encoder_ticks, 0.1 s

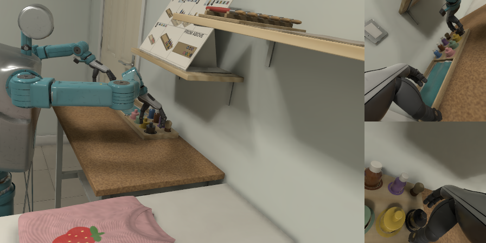R joints 108 23 -90 91 57 -99 100, 627 -130 66, 0 0 -100, 82 -57 0, 73, tips 15 3 124, 21 91 126, 4 91 125. L joints 87 78 -57 122 84 -59 14, 526 288 122, 15 -9 -98, -85 49 -18, 72, tips 15 -3 125, 21 -90 126, 4 -91 126. Torso joints 169. Base. Camera 13 -1403 563, 49 81 -32, 87 -47 15
3282,2306,1026,3080,2694,921,3181,73,15,3,124,21,91,126,4,91,125,3032,2939,1401,3431,3001,1381,2213,72,15,-3,125,21,-90,126,4,-91,126,169,0,0,2048

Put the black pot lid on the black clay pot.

3286,2306,1030,3079,2697,917,3178,73,15,3,124,21,90,126,4,91,126,3032,2941,1401,3432,3001,1381,2213,72,15,-3,125,21,-90,126,4,-90,126,169,0,0,2048
